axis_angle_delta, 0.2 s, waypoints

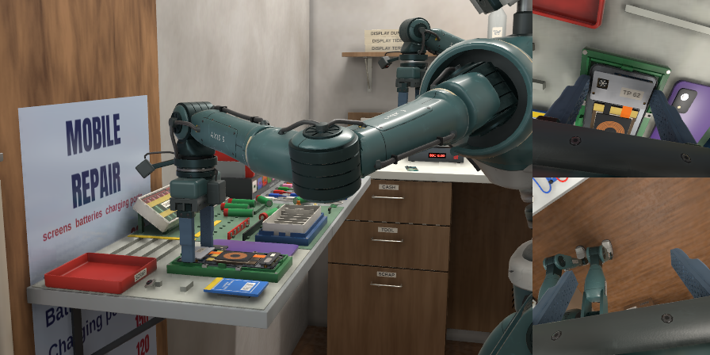R 346 -348 1101, 1 0 -100, 0 -100 0, 110. L 447 407 934, 0 0 -100, 26 -96 0, 72. Base. Camera -188 1239 1230, 51 -84 -17, -86 -52 -1

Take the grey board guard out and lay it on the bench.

right position: 0.0 0.0 0.0; rotation: -0.20 0.98 -0.09 0.7
left position: 0.0 0.0 0.4; rotation: 0.08 -0.47 -0.88 1.0; gripper: 5.4
base: 0.0 0.0 0.0
